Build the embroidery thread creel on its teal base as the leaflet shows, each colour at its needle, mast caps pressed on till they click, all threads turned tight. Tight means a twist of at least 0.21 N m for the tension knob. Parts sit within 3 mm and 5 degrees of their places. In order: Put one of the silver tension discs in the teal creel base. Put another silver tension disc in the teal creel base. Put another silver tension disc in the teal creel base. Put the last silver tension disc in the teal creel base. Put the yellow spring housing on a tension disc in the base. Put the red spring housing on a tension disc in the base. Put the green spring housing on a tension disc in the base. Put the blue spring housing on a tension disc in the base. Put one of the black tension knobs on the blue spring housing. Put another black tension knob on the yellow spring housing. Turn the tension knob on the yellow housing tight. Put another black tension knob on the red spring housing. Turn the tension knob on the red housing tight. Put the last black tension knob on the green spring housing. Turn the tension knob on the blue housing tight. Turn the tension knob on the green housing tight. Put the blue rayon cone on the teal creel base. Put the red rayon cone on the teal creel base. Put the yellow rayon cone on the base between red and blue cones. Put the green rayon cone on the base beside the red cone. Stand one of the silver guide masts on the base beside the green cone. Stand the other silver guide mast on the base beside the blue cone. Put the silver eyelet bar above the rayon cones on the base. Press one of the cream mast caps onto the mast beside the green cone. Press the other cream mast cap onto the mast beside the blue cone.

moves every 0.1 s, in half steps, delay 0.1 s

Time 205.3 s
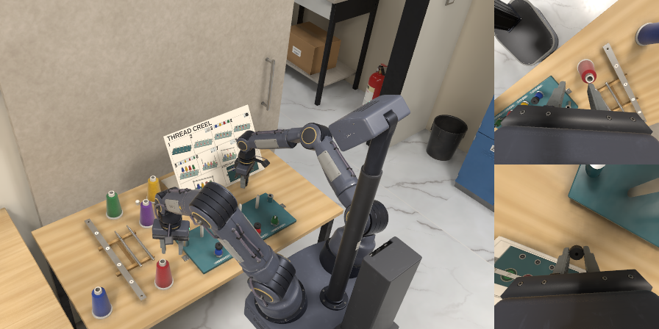C540 R516852638500600501467501406026e574759600 L456818513500600500400500503043e490711461

R522418460500464500500
R532430445500462500500
R540442433500462500500
R545452426497462500500
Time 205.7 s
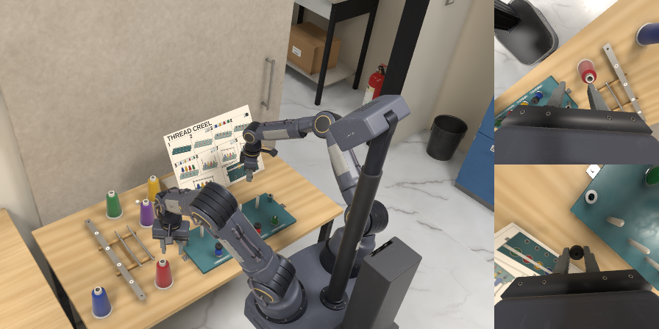C540 R521836629500600501493501400026e582743597 L456818513500600500400500503043e490711461

R546462422497462500500
R547472420499464499500
R550478418499462499500
R550486418499462499500
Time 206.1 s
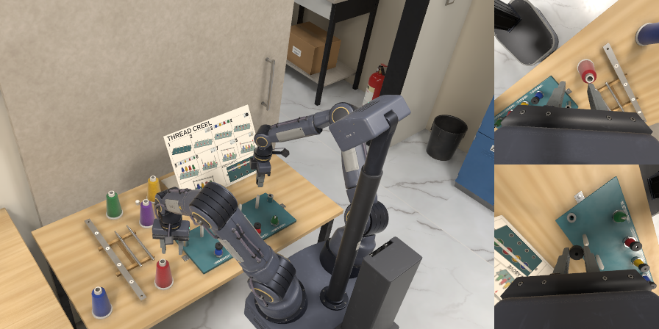C540 R530829612500600501521501402026e593730591 L456818513500600500400500503043e490711461

R550496415499462499500
R549506416500464500500e535476484
R543522425500464500500e524488493
R539538437499466499500
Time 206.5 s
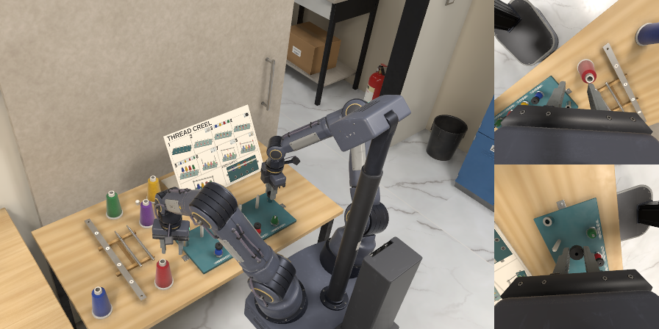C540 R541829594500600501548501412026e602723586 L456818513500600500400500503043e490711461

R525540460497476500500
R513534482499486501500
R504526493500494500500
R503520497500496500500
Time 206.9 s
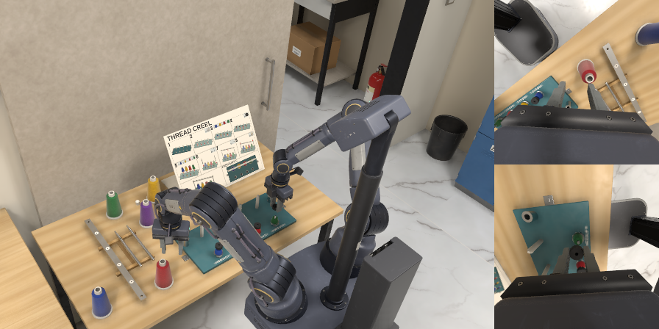C540 R545837587500600500561500421026e602723587 L456818513500600500400500503043e490711461

R503512497
R503508497
hold
hold
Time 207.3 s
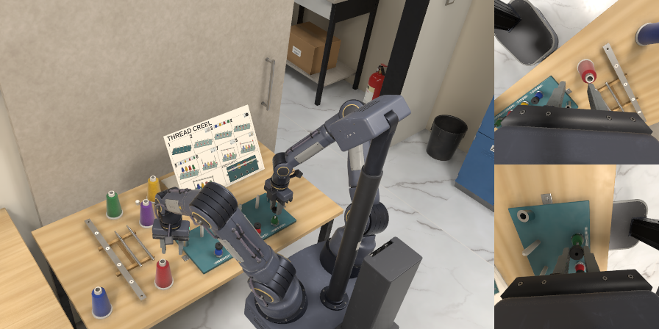C540 R545840586500600500562500422026e600725588 L456818513500600500400500503043e490711461

hold
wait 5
R504508499
R507516499
R506520500
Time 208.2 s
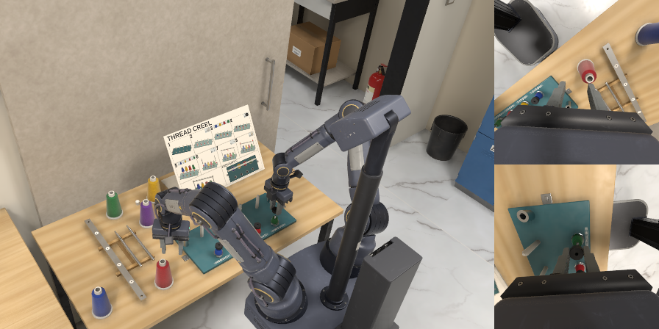C540 R545840586500600500562500422026e600725588 L456818513500600500400500503043e490711461

R504522499
R501522499
R501520499
R501514499501500499500
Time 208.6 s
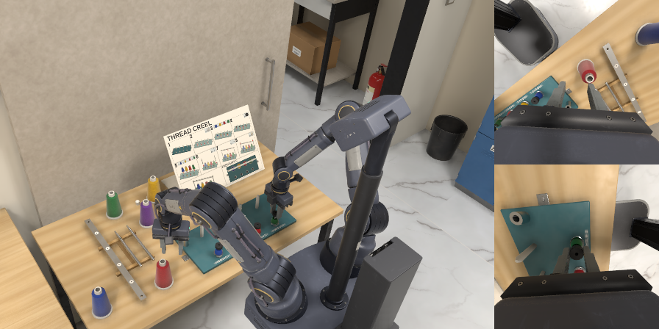C540 R546845586500600500562500422026e597727590 L456818513500600500400500503043e490711461

hold
hold
L506490503500486500500
L511482508500470500500
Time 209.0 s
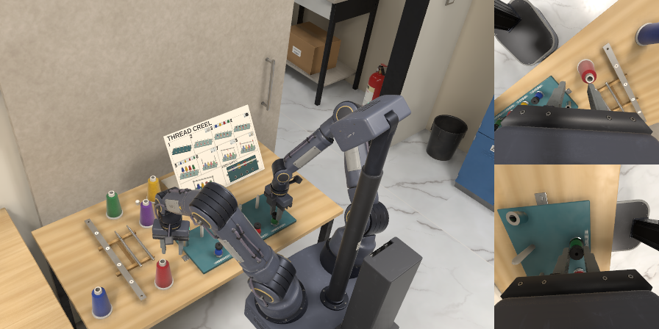C540 R546846586500600500562500422026e596728590 L456818513500600500400500503043e490711461

L523480517499456501500
L531486525499446501500
L536492529500442500500
L537496528501440499504
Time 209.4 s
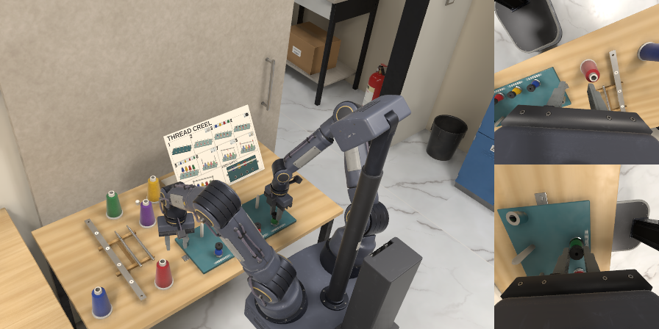C540 R546846586500600500562500422026e596728590 L460815516500600499404499472043e492710462

L538500529500440500500
L538504529500440500500e496502516
L537506531500440500500
L537506531500438500500
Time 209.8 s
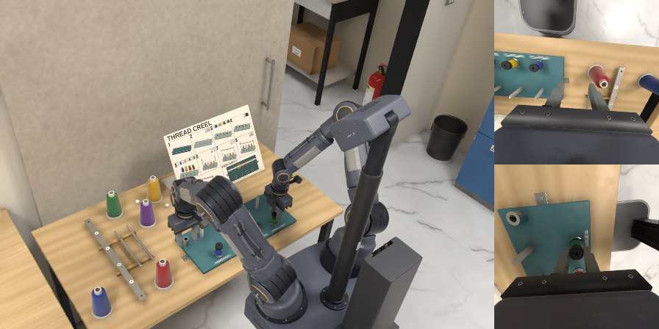C540 R546846586500600500562500422026e596728590 L467815523500600499425500434047e493710465

R501502501 L537508531500440500500
L538510529501440499500
L538512529503438500500
L537514528500438500500
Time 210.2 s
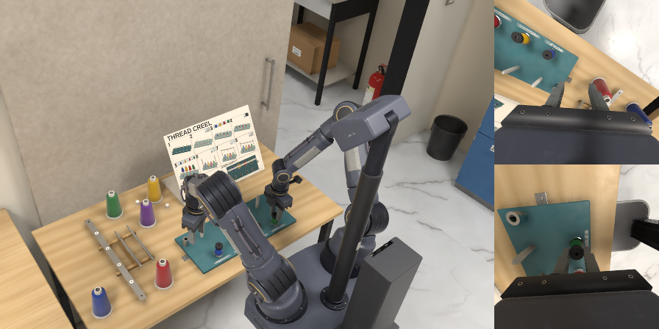C540 R546846586500600500562500422026e596728590 L475817529500600499461500408047e493710471

L534514528500440500500
L534516528500440500500
L534518528500440500500
L533522527500440500500
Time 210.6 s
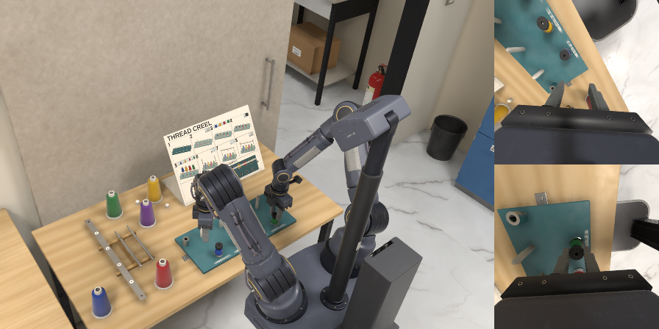C540 R546846586500600500562500422026e596728590 L483820536500600500505500400047e494710478

L530526524501440501500
L530528521501440501500
L526532520500440500500
L523536517500440500500
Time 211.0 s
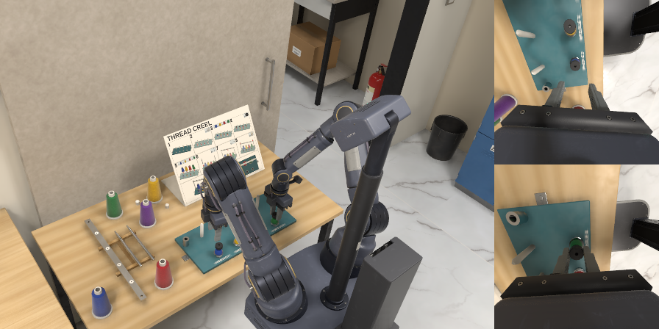C540 R546846586500600500562500422026e596728590 L489826541500600500548500412047e496711487

L516540513503442500500
L510544507501446501500
L506546503500464500500e496520541
L503548500500484500500
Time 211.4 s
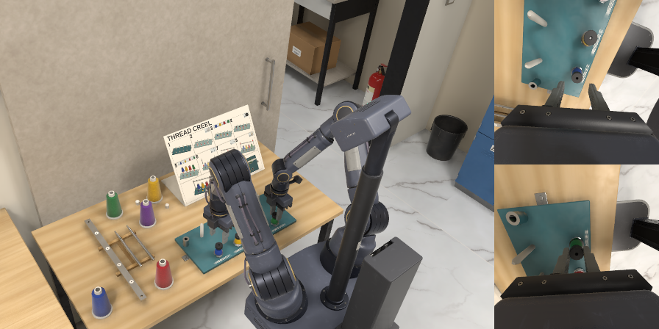C540 R546846586500600500562500422026e596728590 L492835544500600500580500440047e499713498

L501548499
L501540499
L501524499
hold
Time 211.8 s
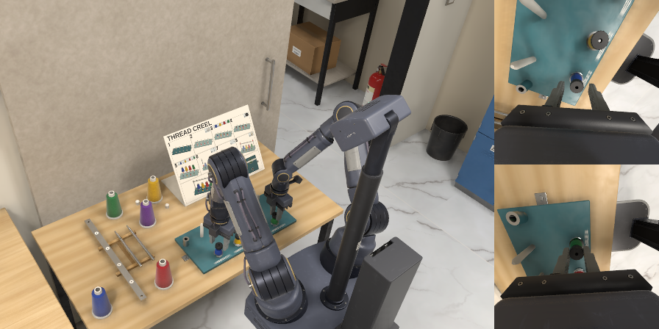C540 R546846586500600500562500422026e596728590 L493845544500600500584500446047e497718506

hold
hold
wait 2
L499498499
hold
